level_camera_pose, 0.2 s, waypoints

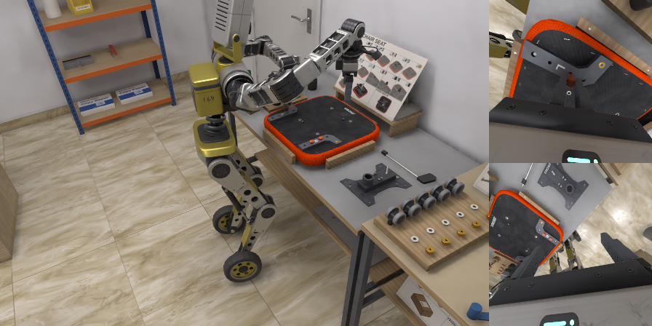R 310 687 1250, 0 100 0, -16 0 -99, 110. L 138 990 1686, 0 100 0, 72 0 69, 16. Base. Camera 1127, -4 62 78, 100 7 0
R578672563500600500484500401110 L535747672500600500572500569016 B500500500

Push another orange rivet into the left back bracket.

L534750672500600501572499569000
